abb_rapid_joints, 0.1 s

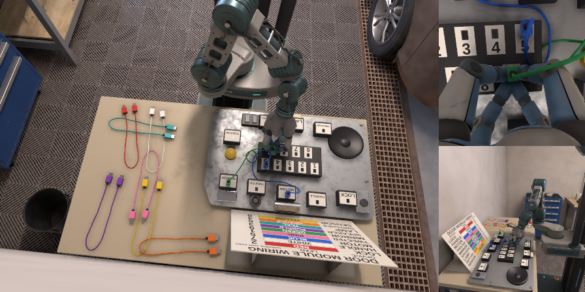R joints 28 -103 7 133 25 34 -163, 399 166 63, 34 -5 -94, -69 -69 -22, 7, tips 0 -17 155, 19 0 157, 0 9 152, -9 0 152. Torso joints 593. Base. Camera 830 6 1074, -38 -3 -93, -11 99 1
MoveAbsJ [28.2,-102.6,7.1,133.3,24.5,34.1,-163.5], vmax, fine, tool0;
g_MoveTo 6.9;
Set_thumb [0.0,-17.3,155.3];
Set_index [19.5,0.0,157.0];
Set_middle [0.0,8.6,152.5];
Set_ring [-9.0,0.0,152.2];
Set_torso [593.0];
Set_base [0.0,0.0,0.0];

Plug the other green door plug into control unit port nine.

MoveAbsJ [28.0,-102.9,7.5,133.5,24.5,33.7,-162.9], vmax, fine, tool0;
g_MoveTo 0.0;
Set_thumb [0.0,2.3,144.5];
Set_index [-14.5,0.0,135.0];
Set_middle [0.0,-13.2,136.5];
Set_ring [12.9,0.0,137.3];
